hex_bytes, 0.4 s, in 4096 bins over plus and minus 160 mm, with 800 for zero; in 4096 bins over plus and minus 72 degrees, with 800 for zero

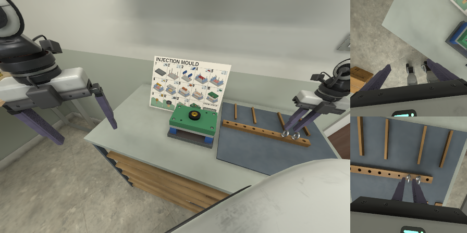R 516 397 333, 0 100 0, 94 0 -34, 24. L -250 265 209, 0 100 0, 92 0 40, 128. Base. Camera 489, 0 70 71, 100 0 0

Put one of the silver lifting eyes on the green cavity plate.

801800998800800800D06800800800800800800000800800800
